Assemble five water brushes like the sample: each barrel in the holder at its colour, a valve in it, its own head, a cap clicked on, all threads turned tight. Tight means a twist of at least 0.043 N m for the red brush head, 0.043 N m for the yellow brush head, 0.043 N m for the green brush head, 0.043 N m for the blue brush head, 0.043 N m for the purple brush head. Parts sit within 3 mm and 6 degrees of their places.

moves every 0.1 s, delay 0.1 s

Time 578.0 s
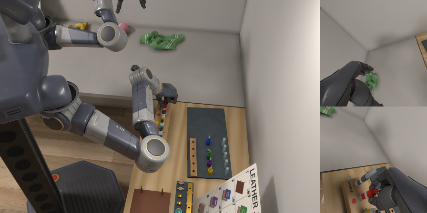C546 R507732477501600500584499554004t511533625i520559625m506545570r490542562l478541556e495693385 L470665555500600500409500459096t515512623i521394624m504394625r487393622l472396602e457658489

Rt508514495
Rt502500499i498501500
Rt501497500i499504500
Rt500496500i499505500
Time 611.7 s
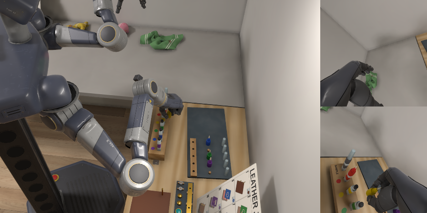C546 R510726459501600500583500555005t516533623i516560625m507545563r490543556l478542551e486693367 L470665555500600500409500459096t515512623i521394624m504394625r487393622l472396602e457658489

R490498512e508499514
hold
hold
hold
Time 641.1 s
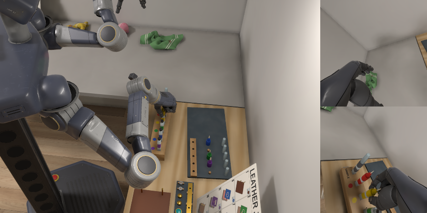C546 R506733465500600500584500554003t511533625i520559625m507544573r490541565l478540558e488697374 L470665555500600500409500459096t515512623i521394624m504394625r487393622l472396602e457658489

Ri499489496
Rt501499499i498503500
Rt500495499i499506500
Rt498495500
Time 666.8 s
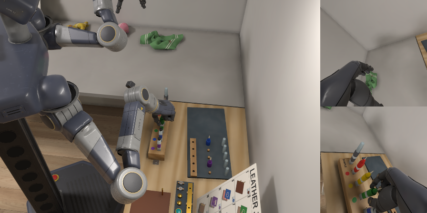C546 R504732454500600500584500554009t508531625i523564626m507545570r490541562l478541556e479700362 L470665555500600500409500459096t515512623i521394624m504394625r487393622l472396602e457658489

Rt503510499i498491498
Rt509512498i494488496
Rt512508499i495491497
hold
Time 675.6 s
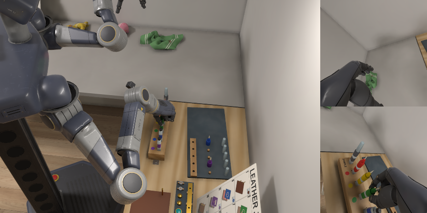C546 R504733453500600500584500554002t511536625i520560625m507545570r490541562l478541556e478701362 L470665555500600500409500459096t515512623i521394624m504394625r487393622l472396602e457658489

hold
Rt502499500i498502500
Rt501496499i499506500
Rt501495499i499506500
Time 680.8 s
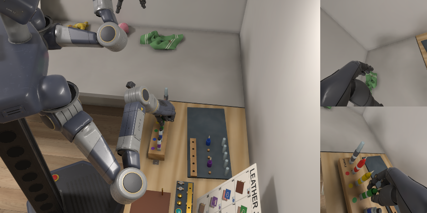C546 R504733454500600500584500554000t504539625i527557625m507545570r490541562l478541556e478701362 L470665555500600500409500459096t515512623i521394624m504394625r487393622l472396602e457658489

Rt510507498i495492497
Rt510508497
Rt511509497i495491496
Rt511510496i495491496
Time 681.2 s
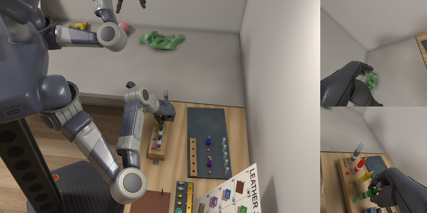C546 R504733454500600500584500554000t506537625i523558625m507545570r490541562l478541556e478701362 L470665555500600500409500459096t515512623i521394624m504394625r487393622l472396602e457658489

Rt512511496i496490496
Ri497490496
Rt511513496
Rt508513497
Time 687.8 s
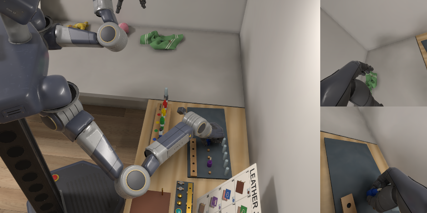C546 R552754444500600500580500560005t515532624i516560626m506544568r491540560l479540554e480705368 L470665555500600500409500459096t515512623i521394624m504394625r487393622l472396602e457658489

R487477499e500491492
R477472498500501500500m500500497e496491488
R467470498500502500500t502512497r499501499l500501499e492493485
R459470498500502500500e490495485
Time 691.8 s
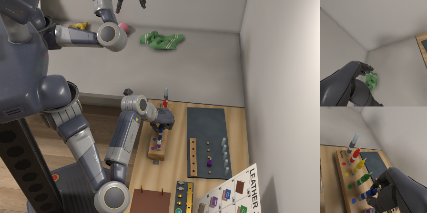C546 R503732443500600500584500554006t517532624i516560626m506545563r490543556l478542551e467704354 L470665555500600500409500459096t515512623i521394624m504394625r487393622l472396602e457658489

R499499500t493498500i508502500l501499502
Rt488503500i511497500m500500502r500500502l501500502
Rt488505500i510495500m500500502
Rt494507500i505494500r500500501
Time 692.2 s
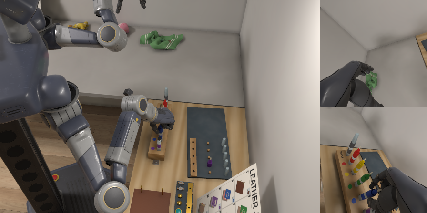C546 R503732442500600500584500554010t510529624i524563626m506545566r490542559l479540554e467704354 L470665555500600500409500459096t515512623i521394624m504394625r487393622l472396602e457658489

Rt503509499i499491498m500500502r500500501l500500501
Rt508512498i494488497
Rt509512498i494488496
Rt510507499i495491497r500500501
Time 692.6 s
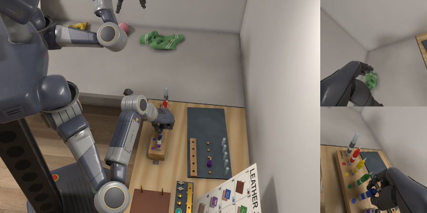C546 R503732442500600500584500554000t506536623i527555625m506545568r490542560l479541555e467704354 L470665555500600500409500459096t515512623i521394624m504394625r487393622l472396602e457658489

hold
Rt510508497i495491496l500500501
Rt510509497i495491496
Rt510510496i494490495
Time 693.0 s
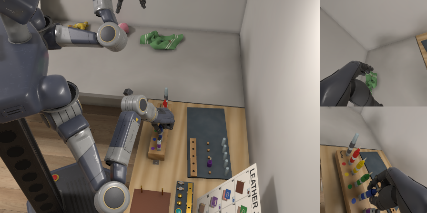C546 R503731442500600500584500554001t508535624i525556626m506545569r490542561l478541555e467704354 L470665555500600500409500459096t515512623i521394624m504394625r487393622l472396602e457658489

Rt510511496m500500501l501500500
Rt509513496i496488496
hold
Rt506514495
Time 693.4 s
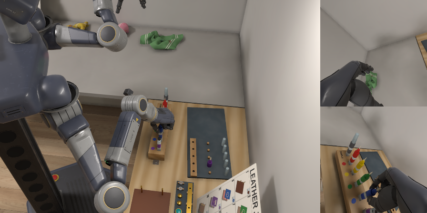C546 R503732442500600500584500554005t515532624i518559626m506545569r490542561l479541556e467704354 L470665555500600500409500459096t515512623i521394624m504394625r487393622l472396602e457658489

Rt501498500i499502500
Rt500495500i499505500
Rt498495500i501505500
Rt493498500i505503500
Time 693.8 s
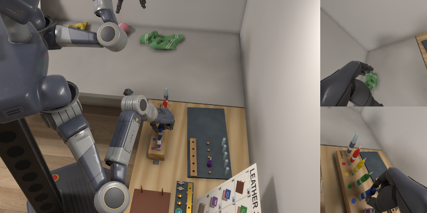C546 R503732442500600500584500554008t519530624i515561626m506545570r490542561l479541556e467704354 L470665555500600500409500459096t515512623i521394624m504394625r487393622l472396602e457658489

Rt488502500i510499500
Rt486505500i512495500
Rt491507499i509494499
Rt499508499i502492499
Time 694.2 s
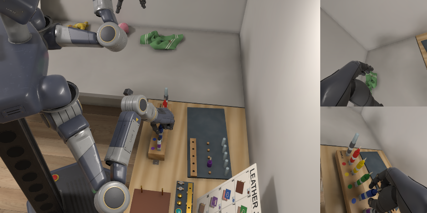C546 R503732442500600500584500554009t507530624i525562626m506545570r490542561l479541556e467704354 L470665555500600500409500459096t515512623i521394624m504394625r487393622l472396602e457658489

Rt507511498i496489497
Rt509512498i493487496
Rt510508499i495491497
hold
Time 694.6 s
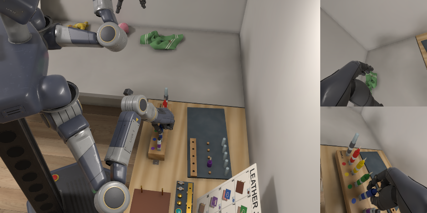C546 R503732442500600500584500554000t506537623i527555625m506545570r490542561l479541556e467704354 L470665555500600500409500459096t515512623i521394624m504394625r487393622l472396602e457658489

Rt511508498i496491497
Rt510509497i495490496
Rt510509496i494490495
Rt510510496
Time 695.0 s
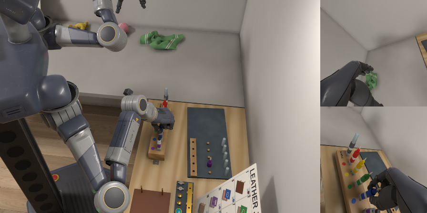C546 R503731442500600500584500554001t509535624i525557626m506545570r490542561l479541556e467704354 L470665555500600500409500459096t515512623i521394624m504394625r487393622l472396602e457658489

Ri496489495
Rt509513496i497488496
hold
Rt503499499i498501500
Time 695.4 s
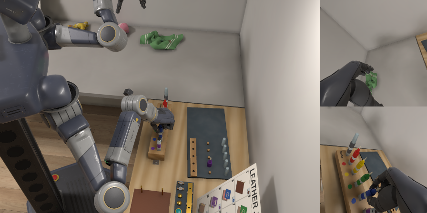C546 R503732442500600500584500554005t515532624i518559626m506545570r490542561l479541556e467704354 L470665555500600500409500459096t515512623i521394624m504394625r487393622l472396602e457658489

Rt501496500i499504500
Ri499505500
Rt496497500i503503500
Rt490500500i508500500
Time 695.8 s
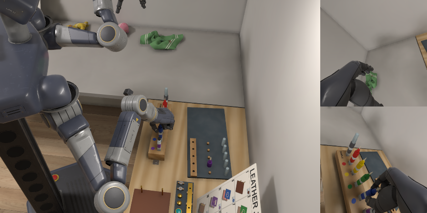C546 R503732442500600500584500554010t518529624i515562626m506545570r490542561l479541556e467704354 L470665555500600500409500459096t515512623i521394624m504394625r487393622l472396602e457658489

Rt486504500i512496500
Rt488506500i511495500
Rt495508499i505493499
Rt504510499i498490498
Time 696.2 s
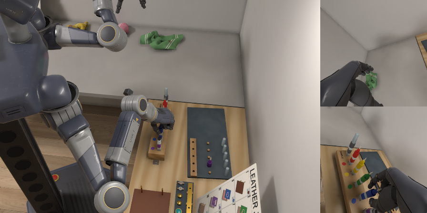C546 R503732442500600500584500554007t505531624i527561626m506545570r490542561l479541556e467704354 L470665555500600500409500459096t515512623i521394624m504394625r487393622l472396602e457658489

Rt509512498i494487496
Rt511508499i494490497
hold
Rt510508498
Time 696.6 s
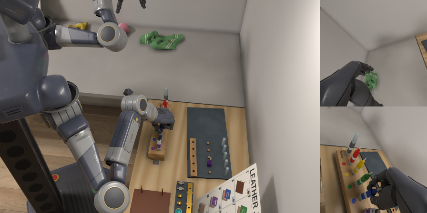C546 R503731442500600500584500554000t506536624i527555626m506545570r490542561l479541556e467704354 L470665555500600500409500459096t515512623i521394624m504394625r487393622l472396602e457658489

Rt509509497i495490496
Rt510510496
Ri495489495
Rt509512496i495489495
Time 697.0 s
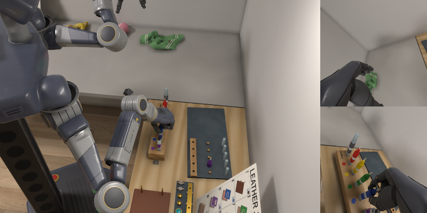C546 R503731442500600500584500554003t510533624i523558626m506545570r490542561l479541556e467704354 L470665555500600500409500459096t515512623i521394624m504394625r487393622l472396602e457658489

Rt508513495i496488495
hold
Rt502500499i498500500
Rt501498500i499503500
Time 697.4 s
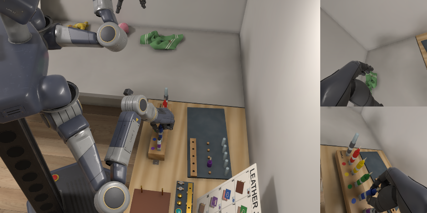C546 R503732442500600500584500554005t517532624i516559626m506545570r490542561l479541556e467704354 L470665555500600500409500459096t515512623i521394624m504394625r487393622l472396602e457658489

Rt501496500i499505500
R498500500t498497500i501504500
Rt493498500i506502500
Rt487502500i511498500
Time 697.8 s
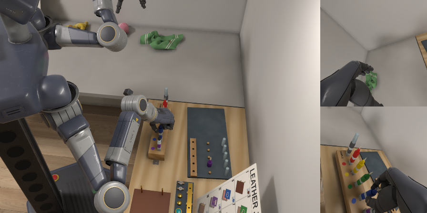C546 R503732442500600500584500554011t518528624i515563626m506545570r490542561l479541556e467704354 L470665555500600500409500459096t515512623i521394624m504394625r487393622l472396602e457658489

Rt487505500i513495500
Rt492507499i508493499
Rt501509499i501491498
Rt507512498i494488497
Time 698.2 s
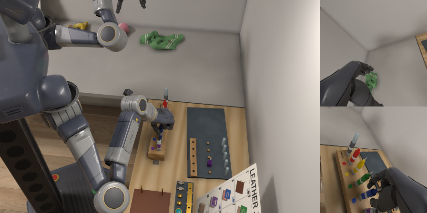C546 R503732442500600500584500554005t504532624i529560626m506545570r490542561l479541556e467704354 L470665555500600500409500459096t515512623i521394624m504394625r487393622l472396602e457658489

Rt509512498i493487496
Rt510507499i495491497
Ri496492497
Rt511508498i496492497
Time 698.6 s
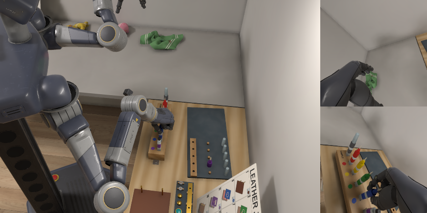C546 R503732442500600500584500554000t506536624i526555625m506545570r490542561l479541556e467704354 L470665555500600500409500459096t515512623i521394624m504394625r487393622l472396602e457658489

Ri495491496
Rt510510496i494490495
R499500501t510511496
Rt510512495i496489495
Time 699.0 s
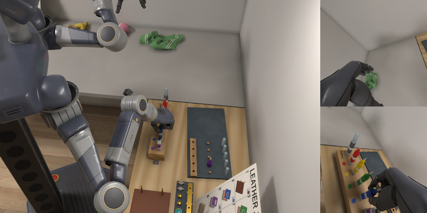C546 R503732442500600500584500554003t510534624i523557626m506545570r490542561l479541556e467704354 L470665555500600500409500459096t515512623i521394624m504394625r487393622l472396602e457658489

Ri498488496
Rt506514495
Rt502499500i499502500
Rt500496500i499504500
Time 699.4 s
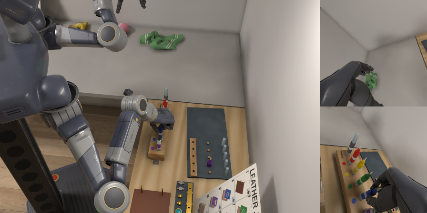C546 R503732443500600500584500554005t518532624i516560626m506545570r490542561l479541556e467704354 L470665555500600500409500459096t515512623i521394624m504394625r487393622l472396602e457658489

Rt500496500i500504500
Rt495497500i504503500
Rt490500500i510500500
Rt486504500i512496500
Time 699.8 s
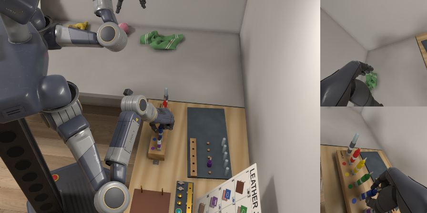C546 R503732443500600500584500554011t517528624i516564626m506545570r490542561l479541556e467704354 L470665555500600500409500459096t515512623i521394624m504394625r487393622l472396602e457658489

Rt490507500i510494500
Rt497508499i503492499
Rt505511499i497489498
Rt509512498i494487496
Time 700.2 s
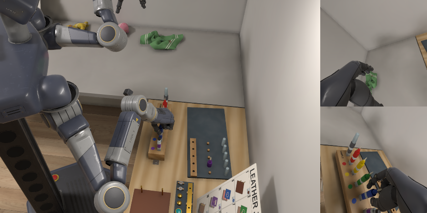C546 R503732443500600500584500554003t504534624i529558626m506545570r490542561l479541556e467704354 L470665555500600500409500459096t515512623i521394624m504394625r487393622l472396602e457658489

Rt510508499i494491497
hold
Rt510507498
Rt510509497i495491496
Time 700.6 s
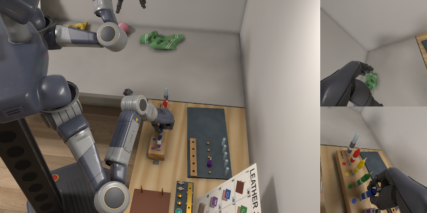C546 R503732443500600500584500554000t507535624i525556626m506545570r490542561l479541556e467704354 L470665555500600500409500459096t515512623i521394624m504394625r487393622l472396602e457658489

R499500500t510510496
Rt510511496i495489495
Ri496488495
Rt509513495i497488495
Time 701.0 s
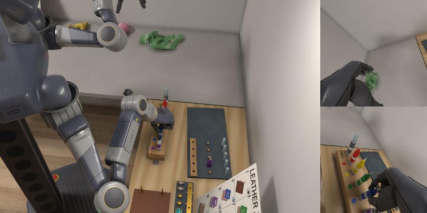C546 R503732443500600500584500554004t512533624i521558626m506545570r490542561l479541556e467704354 L470665555500600500409500459096t515512623i521394624m504394625r487393622l472396602e457658489

hold
Rt503500499i498501500
Rt501497500i498503500
Rt501496500i499504500
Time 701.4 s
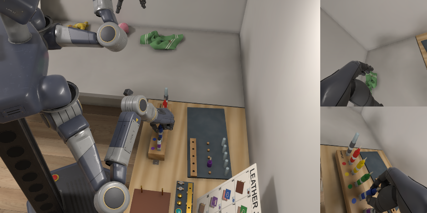C546 R503732442500600500584500554006t518531624i516560626m506545570r490542561l479541556e467704354 L470665555500600500409500459096t515512623i521394624m504394625r487393622l472396602e457658489

Rt498497500i502503500
Rt492499500i508501500
Rt487503500i512497500
Rt487506500i512495500
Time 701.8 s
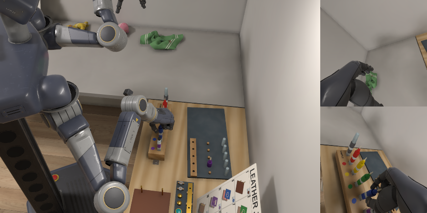C546 R503732443500600500584500554012t515528624i518564626m506545570r490542561l479541556e467704354 L470665555500600500409500459096t515512623i521394624m504394625r487393622l472396602e457658489

Rt493507499i505493499
Rt502510499i499491498
Rt508512498i494488496
Rt509512498i494488496
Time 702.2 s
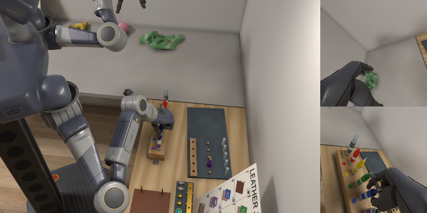C546 R503732443500600500584500554001t504535623i528556625m506545570r490542561l479541556e467704354 L470665555500600500409500459096t515512623i521394624m504394625r487393622l472396602e457658489

Rt510507499i495491497
hold
Rt511508498i495491497
Rt511509497i495491496
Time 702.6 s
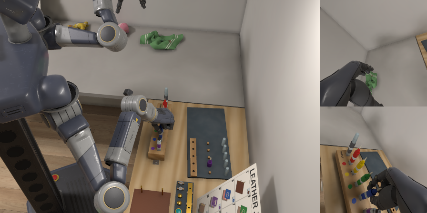C546 R503732443500600500584500554000t507536624i526556626m506545570r490542561l479541556e467704354 L470665555500600500409500459096t515512623i521394624m504394625r487393622l472396602e457658489

Rt511510496i494490495
Ri495489495
Rt510512495i496488495
hold
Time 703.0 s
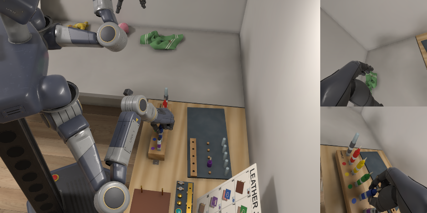C546 R503732443500600500584500554004t512532624i520559626m506545570r490542561l479541556e467704354 L470665555500600500409500459096t515512623i521394624m504394625r487393622l472396602e457658489

Ri499487496
Rt502499500i498502500
Rt500496500i499505500
Rt498496500
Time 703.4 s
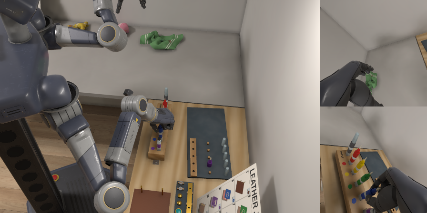C546 R503732443500600500584500554006t519532624i516560626m506545570r490542561l479541556e467704354 L470665555500600500409500459096t515512623i521394624m504394625r487393622l472396602e457658489

Rt493498500i505503500
Rt488501500i510499500
Rt486505500i513495500
Rt491506500i509494500
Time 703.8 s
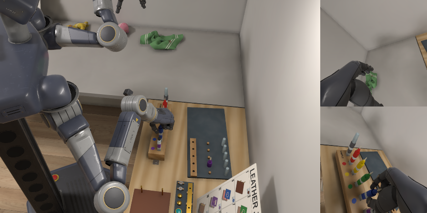C546 R503732443500600500584500554011t513528624i521564626m506545570r490542561l479541556e467704354 L470665555500600500409500459096t515512623i521394624m504394625r487393622l472396602e457658489

Rt499508499i502492499
Rt506511498i495489497
Rt509513498i493487496
Rt510508499i495491497
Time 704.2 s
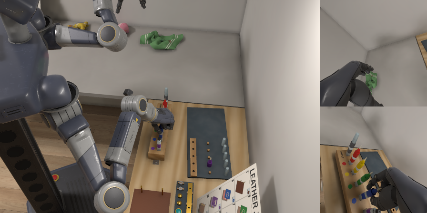C546 R503732443500600500584500554000t506536623i528556625m506545570r490542561l479541556e467704354 L470665555500600500409500459096t515512623i521394624m504394625r487393622l472396602e457658489

Ri496491497
Rt510508498i496491497
R499500500t510509497i495490496
Rt510509496i494490495
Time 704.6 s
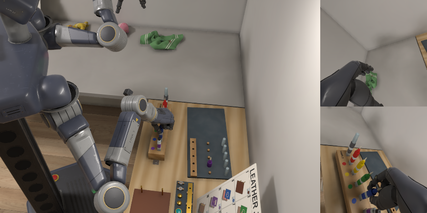C546 R503732443500600500584500554000t508535624i526556626m506545570r490542561l479541556e467704354 L470665555500600500409500459096t515512623i521394624m504394625r487393622l472396602e457658489

Rt510511496
Rt509512495i496488495
Ri497488496
Rt506514495
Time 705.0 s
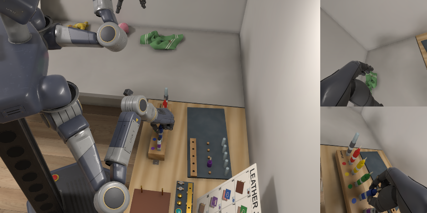C546 R503732442500600500584500554005t515532624i519559626m506545570r490542561l479541556e467704354 L470665555500600500409500459096t515512623i521394624m504394625r487393622l472396602e457658489

Rt502499500i498501500
Rt501496500i499504500
Rt499495500i499504500
Rt496497500i503503500
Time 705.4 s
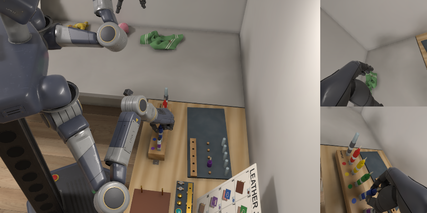C546 R503732442500600500584500554008t518530624i515561626m506545570r490542561l479541556e467704354 L470665555500600500409500459096t515512623i521394624m504394625r487393622l472396602e457658489

Rt491500500i509500500
Rt487504500i513497500
Rt488506500i511495500
Rt495508499i505493499
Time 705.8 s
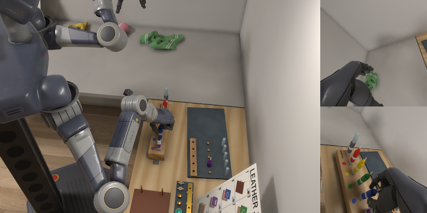C546 R503732442500600500584500554010t510529624i524563626m506545570r490542561l479541556e467704354 L470665555500600500409500459096t515512623i521394624m504394625r487393622l472396602e457658489

Rt503510499i497490498
Rt509512498i494487496
Rt510508499i494490497
Rt510507499
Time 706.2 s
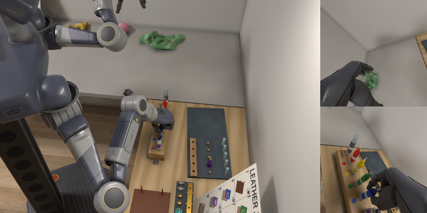C546 R503732442500600500584500554000t506537624i527555625m506545570r490542561l479541556e467704354 L470665555500600500409500459096t515512623i521394624m504394625r487393622l472396602e457658489

hold
Rt510508497i495491496
Rt510509496i495490495
Rt510510496i494490495
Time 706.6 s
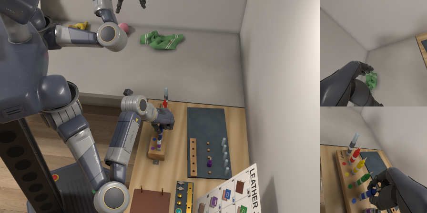C546 R503732442500600500584500554001t509535624i525557626m506545570r490542561l479541556e467704354 L470665555500600500409500459096t515512623i521394624m504394625r487393622l472396602e457658489

Rt509512496
Rt508513496i496488496
Rt507514496
Rt503500500i497500500
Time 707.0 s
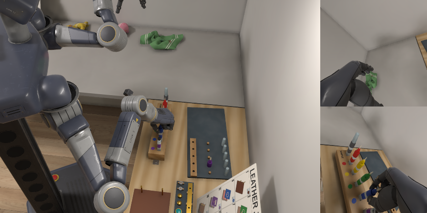C546 R503732442500600500584500554005t515532624i518559626m506545570r490542561l479541556e467704354 L470665555500600500409500459096t515512623i521394624m504394625r487393622l472396602e457658489

Rt502497500i499502500
Rt501495499i500504499
Rt499497499i502503499
Rt493499500i506502500
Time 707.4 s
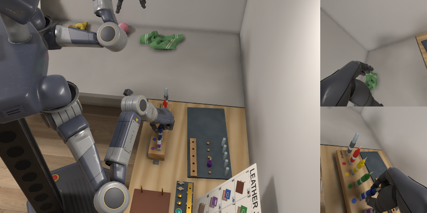C546 R503732442500600500584500554009t518529624i515562626m506545570r490542561l479541556e467704354 L470665555500600500409500459096t515512623i521394624m504394625r487393622l472396602e457658489

Rt488503500i511498500
Rt486506500i512495500
Rt492507500i508494500
Rt500509499i500492499
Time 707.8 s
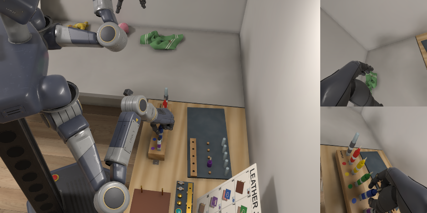C546 R503732442500600500584500554008t507530624i526561626m506545570r490542561l479541556e467704354 L470665555500600500409500459096t515512623i521394624m504394625r487393622l472396602e457658489

Rt507511498i494488497
Rt509512498i493487496
Rt510507499i495491497
hold
